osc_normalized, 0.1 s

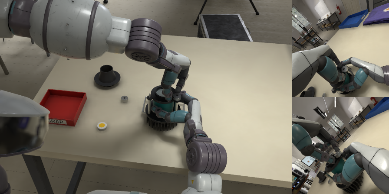R 694 -242 70, 57 80 -20, 82 -58 2, 58, tips 26 18 153, 31 96 154, 6 96 154. L 679 -267 136, 0 0 -100, -82 58 0, 13, tips 22 -35 153, 23 -81 155, 8 -54 93. Base. Camera -39 -234 746, 75 5 -66, 7 -100 0

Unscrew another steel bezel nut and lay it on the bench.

[0.000, 0.000, 0.000, 0.000, 0.000, 0.000, 0.28, 0.000, 0.000, 0.000, 0.000, 0.000, 0.000, 0.000, 0.000, 0.000, 0.024, -0.029, -0.007, 0.000, 0.000, 0.000, 0.79, 0.000, 0.000, 0.000, 0.000, 0.000, 0.000, 0.000, 0.000, 0.000, 0.000, 0.000, 0.000]
